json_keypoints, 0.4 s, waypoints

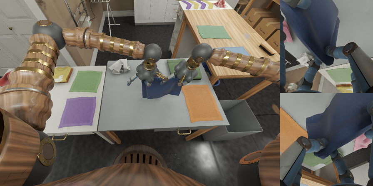R 610 -208 1058, 23 8 -97, 91 32 24, 3, tips 0 -8 177, 116 0 177, 1 14 178, -116 0 177. L 585 9 1059, 23 8 -97, -91 -33 -24, 3, tips 0 8 175, 124 0 174, 2 -15 175, -115 0 177. Base. Head 5 58. Camera 106 4 1671, 52 5 -85, 9 -100 0
{"right": {"points": [582.2, -217.3, 1173.8, 599.7, -211.9, 1054.7, 620.6, -204.5, 1060.3], "thumb": [0.0, -8.2, 176.9], "index": [115.9, 0.0, 177.2], "middle": [0.7, 14.3, 177.9], "ring": [-116.0, 0.0, 177.1]}, "left": {"points": [557.2, -0.6, 1175.6, 574.2, 5.2, 1056.4, 595.2, 12.7, 1062.0], "thumb": [0.0, 7.9, 174.7], "index": [124.4, 0.0, 173.9], "middle": [2.0, -14.6, 174.6], "ring": [-115.3, 0.0, 176.6]}, "base": [0.0, 0.0, 0.000], "head": [0.087, 1.013]}

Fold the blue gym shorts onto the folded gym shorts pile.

{"right": {"points": [577.5, -220.0, 1210.4, 604.4, -211.4, 1093.3, 622.3, -205.0, 1099.6], "thumb": [0.0, 20.3, 154.7], "index": [115.5, 0.0, 177.4], "middle": [-0.3, -28.1, 143.5], "ring": [-115.6, 0.0, 177.3]}, "left": {"points": [551.9, -3.0, 1211.0, 578.4, 5.9, 1093.8, 596.3, 12.3, 1100.1], "thumb": [0.0, -15.7, 156.9], "index": [129.2, 0.0, 170.6], "middle": [0.5, 19.7, 147.1]}, "base": [-0.1, -0.1, 0.000], "head": [0.085, 1.013]}
